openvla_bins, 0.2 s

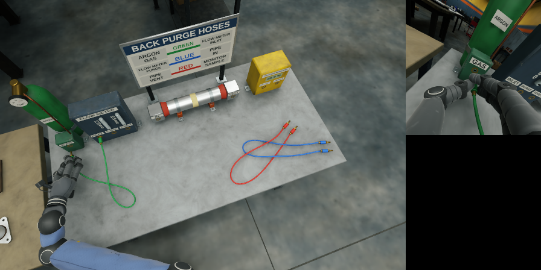R -552 107 960, -17 -72 68, 84 -46 -28, 0, tips 0 -9 174, 15 0 174, -15 17 178. Base. Camera 992, -1 -38 -92

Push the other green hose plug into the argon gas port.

128 128 128 128 128 128 0 128 124 130 128 131 130 128 131 130 128 128 128
